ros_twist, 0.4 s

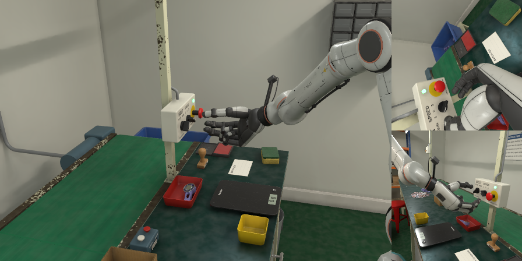R 118 -726 993, 81 -59 1, -36 -51 -78, 58, tips 21 26 177, 34 106 178, 9 106 178, -14 57 94, -30 55 84. Camera 702 308 1464, -42 -82 -39, -88 47 -3

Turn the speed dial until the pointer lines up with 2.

twist: {linear: {x: 0.072, y: -0.069, z: -0.005}, angular: {x: 0.00, y: 0.00, z: 0.00}}
gripper: {position: 0.043}
thumb: {thumb_x: 0.000, thumb_y: 0.012, thumb_z: 0.000}
index: {index_x: 0.000, index_y: -0.016, index_z: 0.000}
middle: {middle_x: 0.000, middle_y: -0.018, middle_z: 0.000}
ring: {ring_x: 0.000, ring_y: 0.000, ring_z: 0.000}
little: {little_x: 0.000, little_y: 0.000, little_z: 0.000}
